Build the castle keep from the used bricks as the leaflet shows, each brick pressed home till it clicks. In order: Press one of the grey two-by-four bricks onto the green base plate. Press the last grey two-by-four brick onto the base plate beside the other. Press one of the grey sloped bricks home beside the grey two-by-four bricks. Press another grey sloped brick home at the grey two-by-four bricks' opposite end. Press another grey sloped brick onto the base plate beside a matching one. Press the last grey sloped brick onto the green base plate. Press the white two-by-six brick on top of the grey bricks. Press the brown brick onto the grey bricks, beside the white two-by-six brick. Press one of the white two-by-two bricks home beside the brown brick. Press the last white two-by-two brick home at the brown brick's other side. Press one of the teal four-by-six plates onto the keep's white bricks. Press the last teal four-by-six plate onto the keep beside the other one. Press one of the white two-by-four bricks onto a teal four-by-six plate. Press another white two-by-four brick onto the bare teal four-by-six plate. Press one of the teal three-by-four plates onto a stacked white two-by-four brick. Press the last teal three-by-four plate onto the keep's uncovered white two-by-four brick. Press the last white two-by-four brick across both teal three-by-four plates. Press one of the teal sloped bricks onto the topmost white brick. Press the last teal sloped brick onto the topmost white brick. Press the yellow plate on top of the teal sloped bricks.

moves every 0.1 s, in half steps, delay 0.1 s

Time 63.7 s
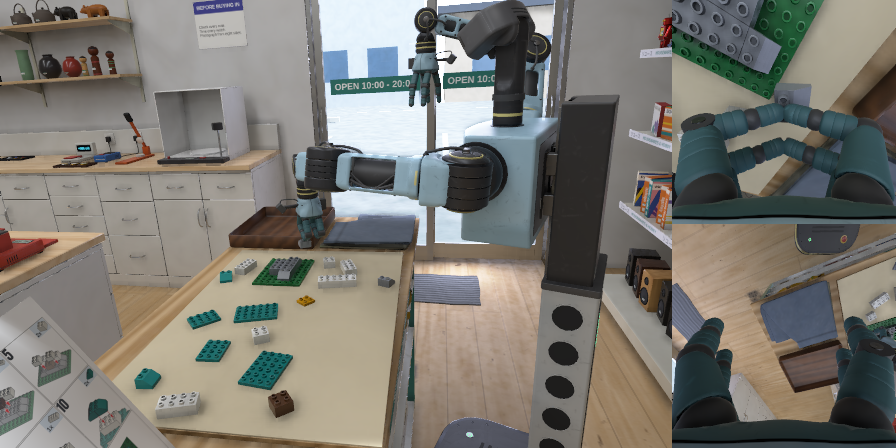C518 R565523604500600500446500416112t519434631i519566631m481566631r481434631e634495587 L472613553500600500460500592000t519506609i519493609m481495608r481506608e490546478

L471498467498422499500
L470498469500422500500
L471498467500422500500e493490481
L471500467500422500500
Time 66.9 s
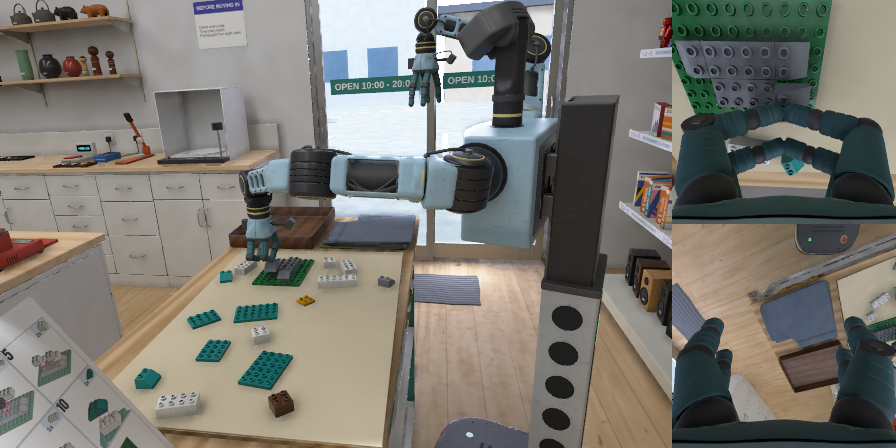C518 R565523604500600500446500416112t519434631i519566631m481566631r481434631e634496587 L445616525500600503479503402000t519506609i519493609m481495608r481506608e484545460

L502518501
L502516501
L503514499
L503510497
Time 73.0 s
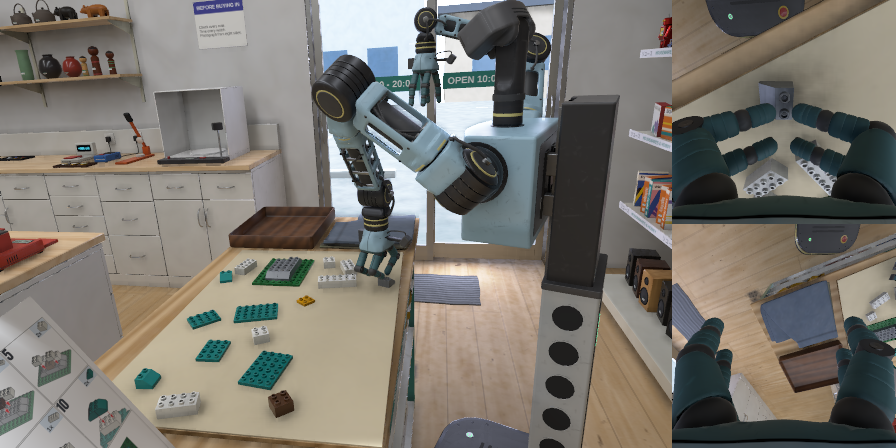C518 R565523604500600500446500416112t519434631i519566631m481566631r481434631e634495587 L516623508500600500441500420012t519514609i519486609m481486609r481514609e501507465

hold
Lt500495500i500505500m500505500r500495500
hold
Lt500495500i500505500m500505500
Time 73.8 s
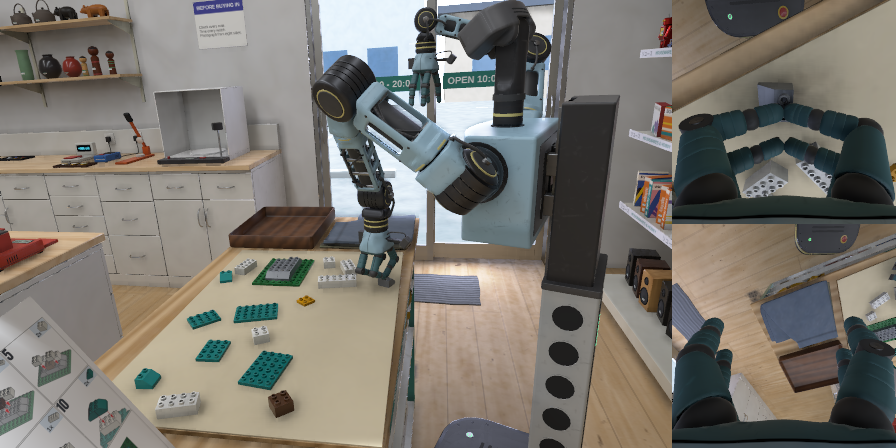C518 R565523604500600500446500416112t519434631i519566631m481566631r481434631e634495587 L516623508500600500440500420000t519506609i519492609m481493609r481507609e501507466

Lt500496496i500506495m500505495r500495495
Lt500495495i500508493m500508494r500493494
hold
L502498496
L502490496m500506495
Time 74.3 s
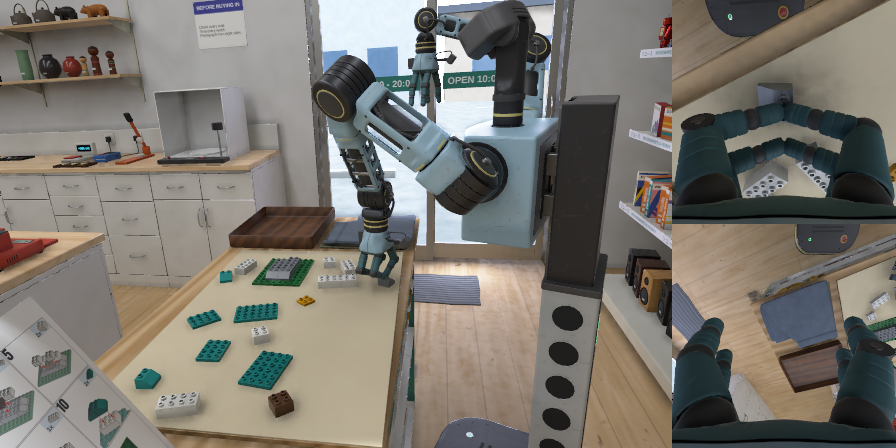C518 R565523604500600500446500416112t519434631i519566631m481566631r481434631e634495587 L516623508500600500441500420000t519506609i519493609m481495608r481506608e501507466

L498480499
L484472506500496500500
L466468517500494500500
L439466531500488500500
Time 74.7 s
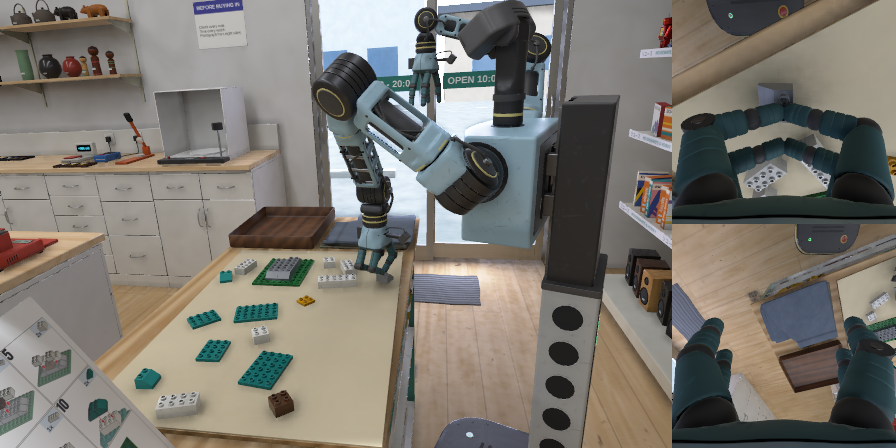C518 R565523604500600500446500416112t519434631i519566631m481566631r481434631e634495587 L515620509500600500442500419000t519506609i519493609m481495608r481506608e501506463

L416468545500484500500
L398474554500482500500
L387482558500480500500
L383488563501480503500e470550517
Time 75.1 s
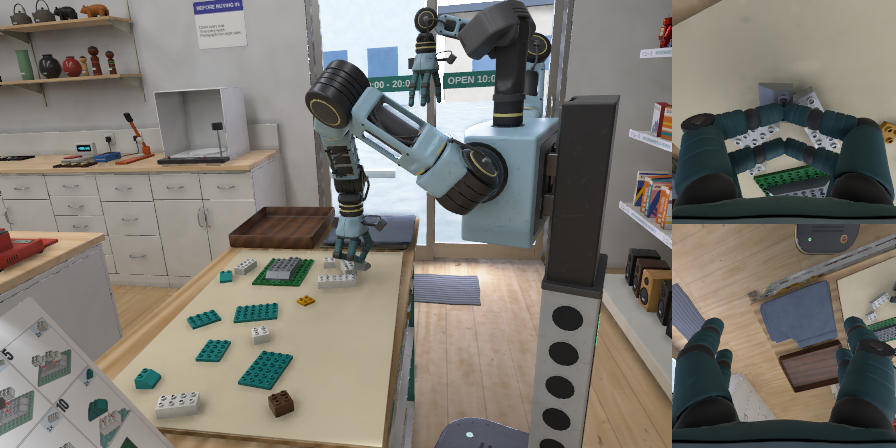C518 R565523604500600500446500416112t519434631i519566631m481566631r481434631e634495587 L497614519501600499451500413000t519506609i519493609m481495608r481506608e496511460

L382490565501478503500e462568516
L382492565501478503500e464576521
L381492562501478503500e469580530
L379494561501478503500e480576548
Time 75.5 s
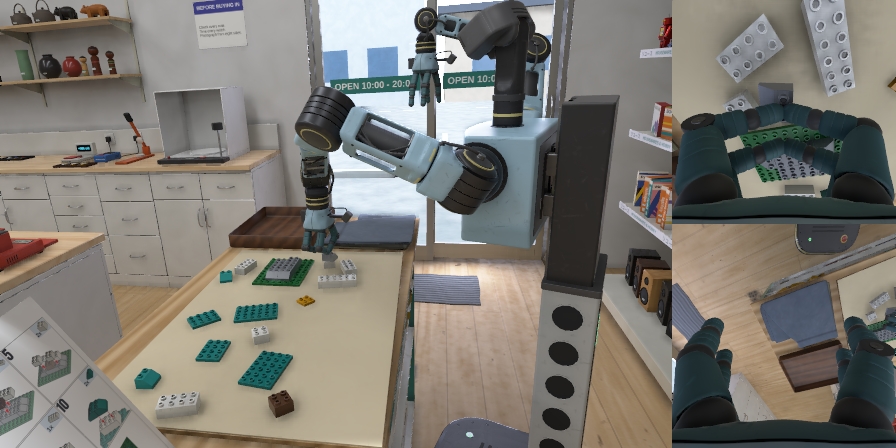C518 R565523604500600500446500416112t519434631i519566631m481566631r481434631e634496587 L476613530501600499462500407000t519506609i519493609m481495608r481506608e490523464

L381496562501478503500e494570566
L389500559503480503500
L402502556503482503500
L423504544503486503500
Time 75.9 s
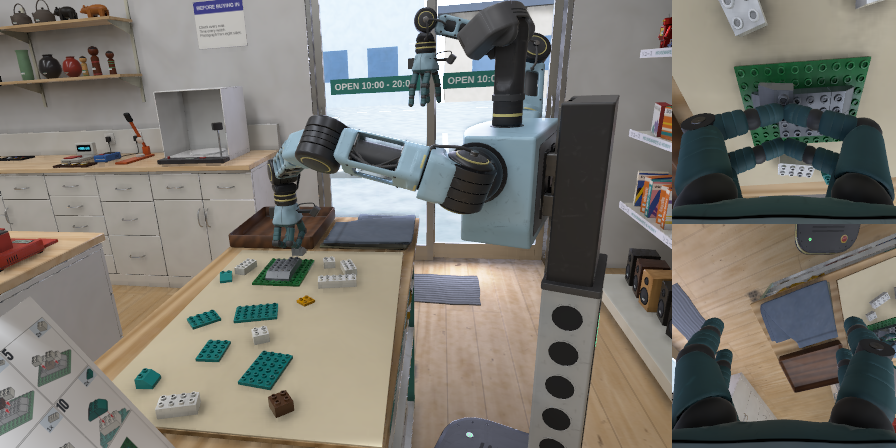C518 R565523604500600500446500416112t519434631i519566631m481566631r481434631e634495587 L458612540502600499473500404000t519506609i519493609m481495608r481506608e489532472

L444506531503490503500
L468510516e512546536
L488510508501496503500
L497508501
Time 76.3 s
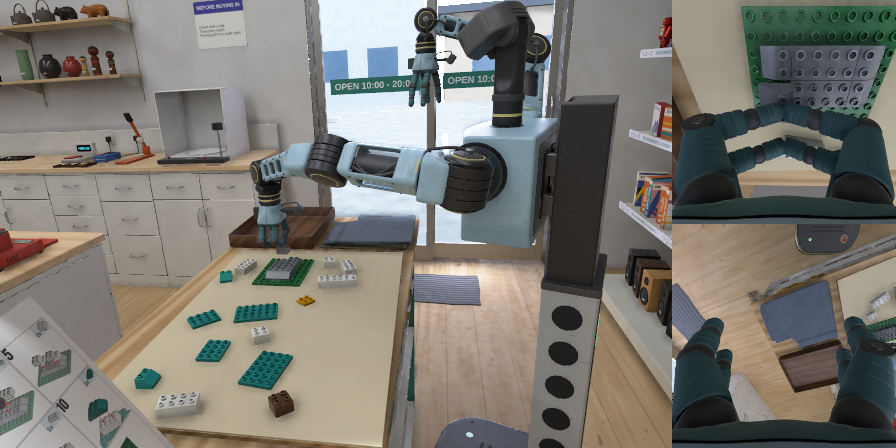C518 R565523604500600500446500416112t519434631i519566631m481566631r481434631e634496587 L449614545501600500478500402000t519506609i519493609m481495608r481506608e492543483

hold
L501502498501500503500
hold
hold
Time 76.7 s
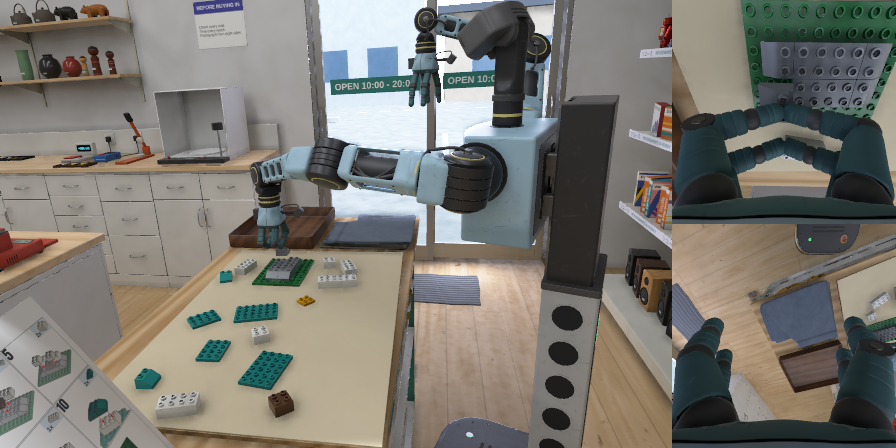C518 R565523604500600500446500416112t519434631i519566631m481566631r481434631e634496587 L449615545500600500479500402000t519506609i519493609m481495608r481506608e493544484

hold
L502502496504500500500
L502506496510498498500
L502512496
L503514497
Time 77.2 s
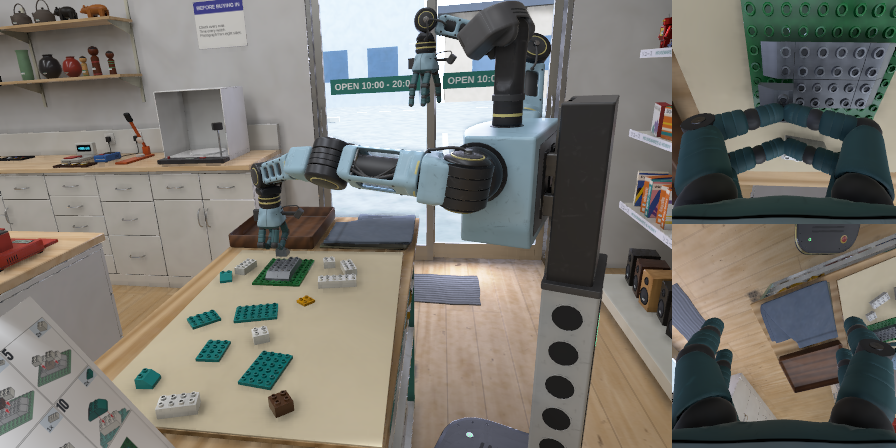C518 R565523604500600500446500416112t519434631i519566631m481566631r481434631e634496587 L449615545500600502480502402000t519506609i519493609m481495608r481506608e492544482

L504516495
L504518495
L503516495
L502514496
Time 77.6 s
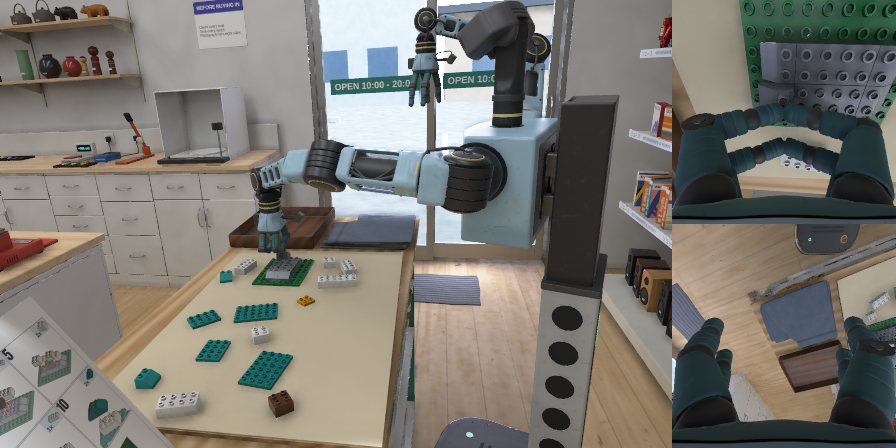C518 R565523604500600500446500416112t519434631i519566631m481566631r481434631e634496587 L449618545501600504480504402000t519506609i519493609m481495608r481506608e491545481

L502510496
L502506496497500501500
L502504496495500502500
L503506499492500503500
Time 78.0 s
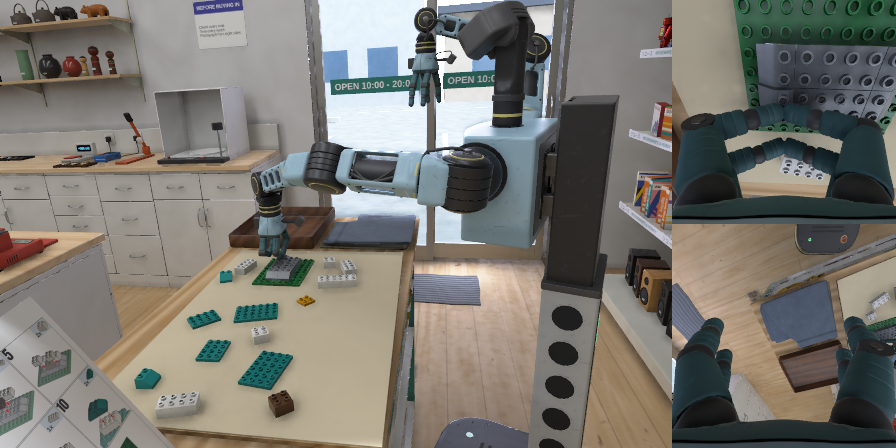C518 R565523604500600500446500416112t519434631i519566631m481566631r481434631e634496587 L449620545501600504480504402000t519506609i519493609m481495608r481506608e491546482

L503510499
L503514499
L503518499
L504522502
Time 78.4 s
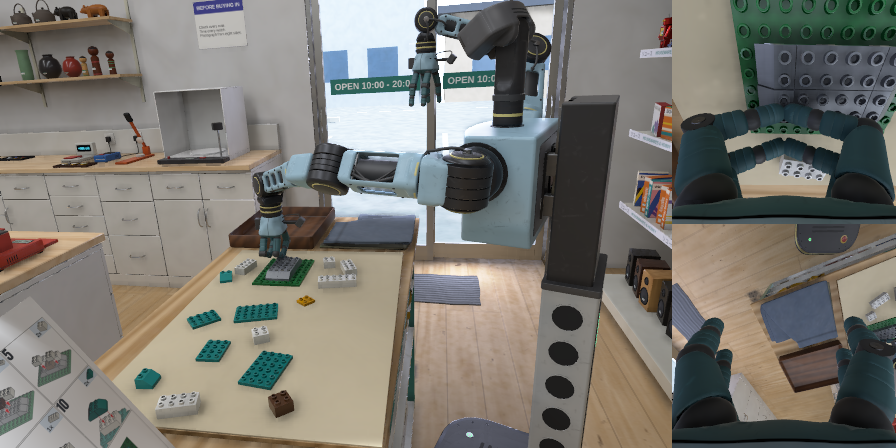C518 R565523604500600500446500416112t519434631i519566631m481566631r481434631e634495587 L449621545500600500480500402000t519507609i519493609m481495608r481506608e492548484

L504524502t500495498i500508494
L504524502
L504524500t500495498i500507496
hold
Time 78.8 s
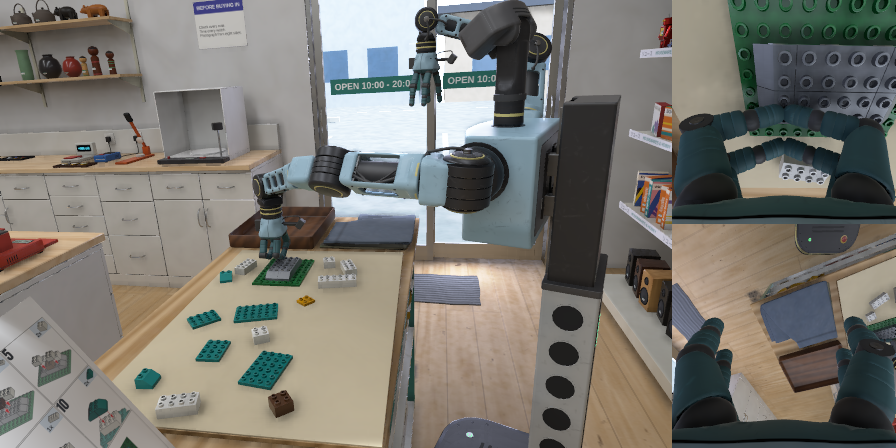C518 R565523603500600500446500416112t519434631i519566631m481566631r481434631e634495587 L449622545500600501480501402000t519507607i519493607m481495608r481506608e493549485

hold
hold
L504522502499500502500
hold
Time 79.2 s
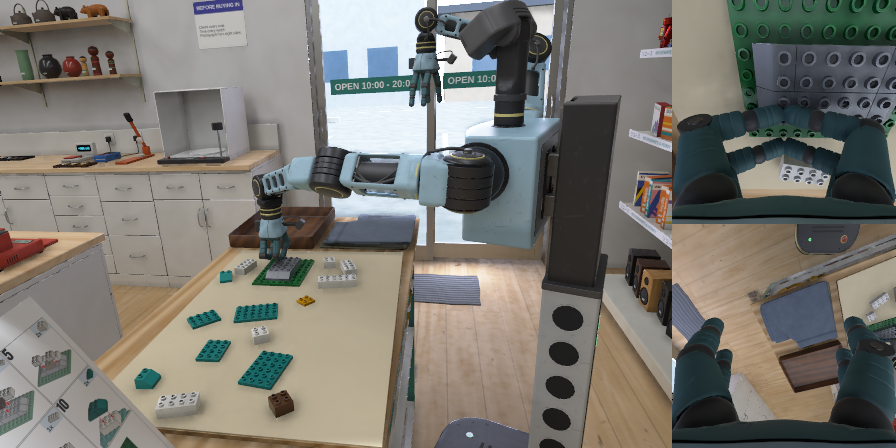C518 R565523604500600500446500416112t519434631i519566631m481566631r481434631e634495587 L449623545501600501480501402000t519506606i519492606m481495608r481506608e493550485

hold
hold
L503506499
L503494499t500496499i500506498m500505496r500495496
L501492498t500499500i500502499m500502499r500498499
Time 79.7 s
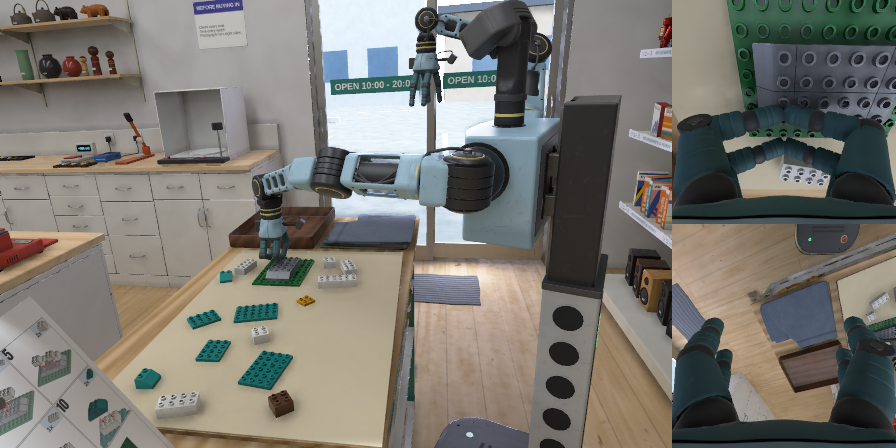C518 R565523604500600500446500416112t519434631i519566631m481566631r481434631e634495587 L449623545501600500480500402000t519507607i519493606m481495608r481506608e493550486

Lt500501499i500499499m500499500r500501500
L502494496t500502499i500498499m500498500r500502500
Lm500497499r500503499
Lt500502501i500499501m500497500r500503500
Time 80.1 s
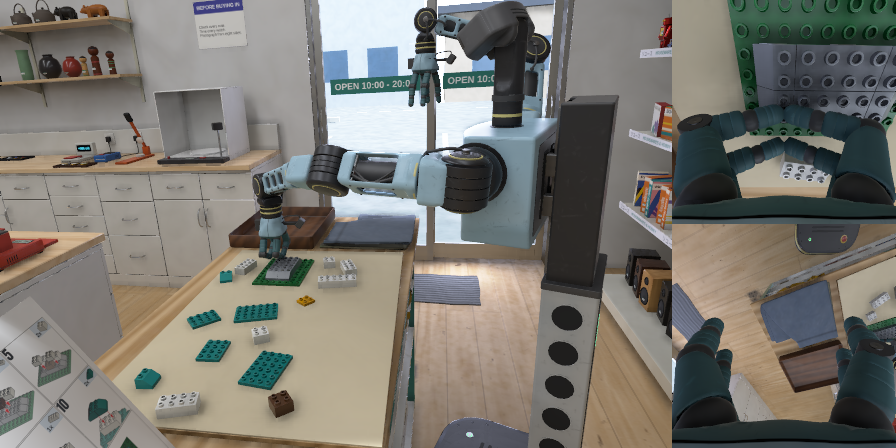C518 R565523604500600500446500416112t519434631i519566631m481566631r481434631e634496587 L449622545500600500480500402000t519507607i519492607m481493609r481507609e493548484

Lt500505502i500495502m500494501r500506501
L501496498t500505502r500505501
L503494497
L503490497t500503501m500498500
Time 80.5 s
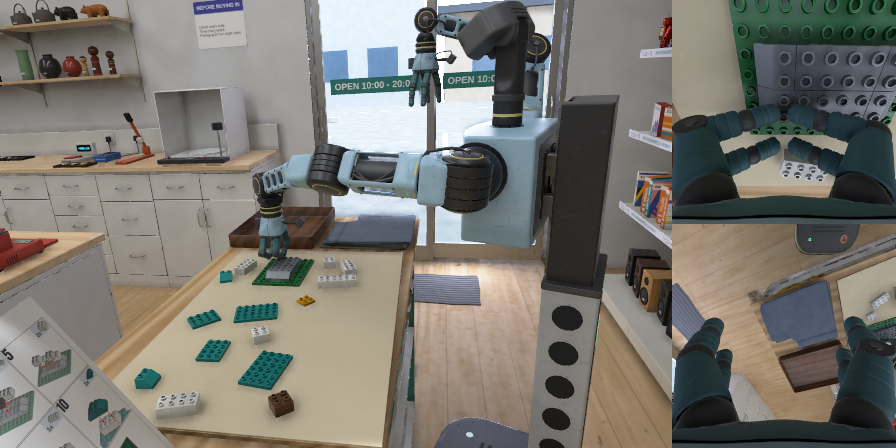C518 R565523604500600500446500416112t519434631i519566631m481566631r481434631e634496587 L449621545500600500480500402007t519511608i519488608m481488609r481512609e493548484

L502488496
hold
L502494496
hold
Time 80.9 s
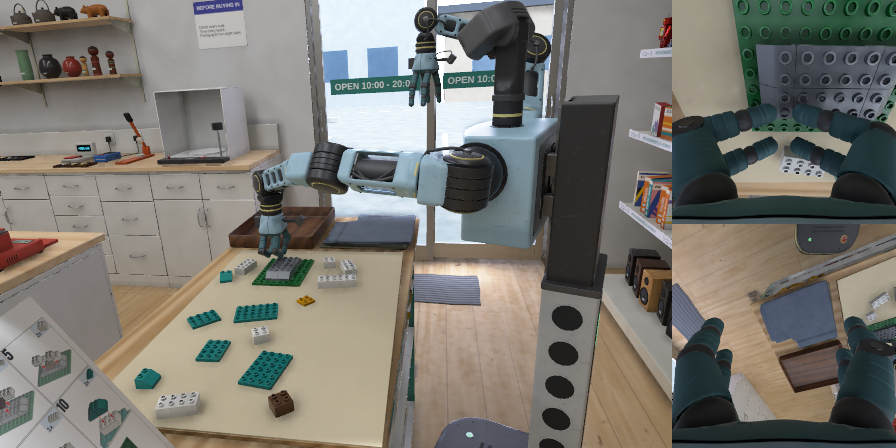C518 R565523604500600500446500416112t519434631i519566631m481566631r481434631e634496587 L449620545500600500480500402012t519514609i519487608m481486609r481514609e492547484

hold
hold
L508492493500512500500t500504500i500495501m500496500r500504500
L513486486500526500500
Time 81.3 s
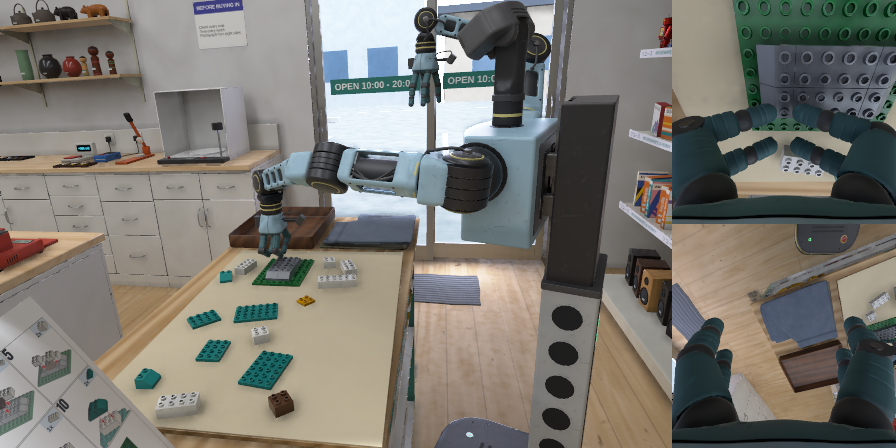C518 R565523604500600500446500416112t519434631i519566631m481566631r481434631e634496587 L449620545500600500480500402012t519514609i519486609m481486609r481514609e492546484

L523484478500544500500t500503500m500496500
L530488472500560500500
L537492467500572500500
L541494464500580500500
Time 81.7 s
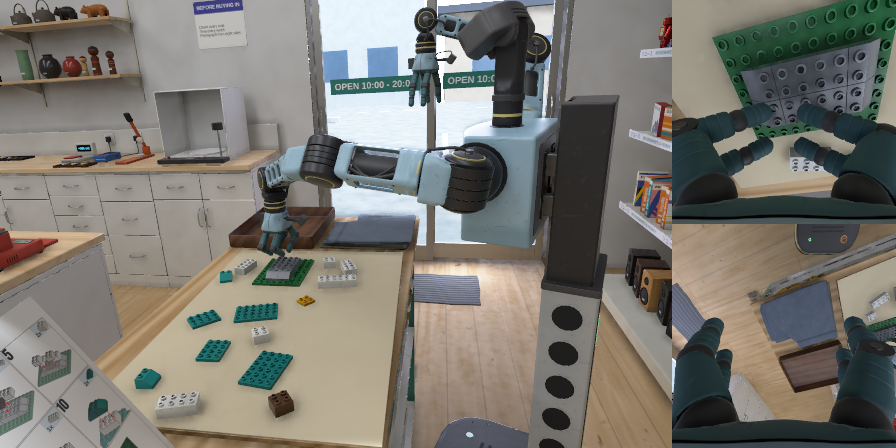C518 R565523604500600500446500416112t519434631i519566631m481566631r481434631e634496587 L453618541499600500453500412020t519518609i519482609m481482609r481518609e490542478

L543494465499582497500
L544494463499584497500
L544496463499584497500
L544494463500584500500
